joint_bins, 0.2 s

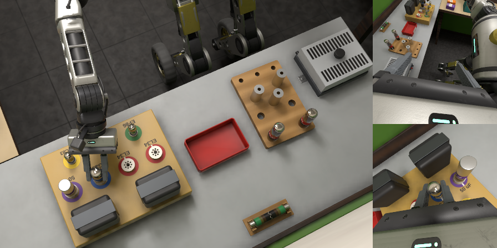R joints 97 75 -103 68 -101 42 22, 564 -615 919, 65 -26 -71, -37 -93 0, 29. L joints 62 61 -3 131 -49 89 -6, 258 157 1147, 13 -80 -59, -99 -10 -8, 110. Torso joints 329. Base. Camera 857 -546 1989, -29 17 -94, 41 91 4

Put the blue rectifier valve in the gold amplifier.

128 128 128 129 128 128 128 0 127 128 129 128 128 128 128 255 128 128 128 128
